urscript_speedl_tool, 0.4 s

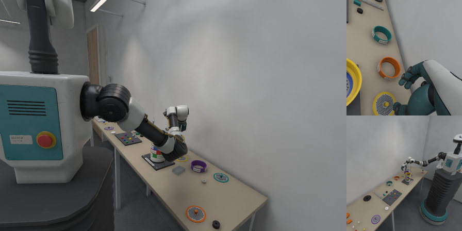R 61 428 1071, 1 100 0, 4 0 100, 34, tips 15 20 124, 23 69 125, 6 70 125, -10 41 66, -21 39 60. Base. Camera 609, 2 26 97, 100 -7 0

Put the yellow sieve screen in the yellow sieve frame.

speedl(in_tool([-0.083, 0.016, 0.106, 0.00, 0.01, -0.59]), a=5)
rq_move(202)
set_thumb([0.001, 0.022, -0.006])
set_index([-0.001, -0.016, -0.003])
set_middle([0.000, -0.012, -0.005])
set_ring([0.000, 0.000, -0.004])
set_little([-0.001, 0.000, -0.003])
set_base([0.000, 0.000, 0.000])
